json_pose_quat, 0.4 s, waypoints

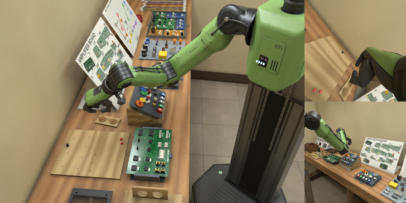R 502 -437 148, -18 -19 -96, 73 -68 0, 8, tips 18 31 106, 18 63 108, 6 44 74, -10 40 66. Base. Camera 934 308 894, -53 -55 -64, -71 71 -2
{"arm": {"position": [0.502, -0.437, 0.148], "rotation": [0.054, 0.909, 0.395, -0.121], "gripper": 0.008, "thumb": [0.018, 0.031, 0.106], "index": [0.018, 0.063, 0.108], "middle": [0.006, 0.044, 0.074], "ring": [-0.010, 0.040, 0.066]}, "base": [0.000, 0.000, 0.000]}

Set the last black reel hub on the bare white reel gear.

{"arm": {"position": [0.574, -0.481, 0.140], "rotation": [0.056, 0.889, 0.438, -0.120], "gripper": 0.007}}
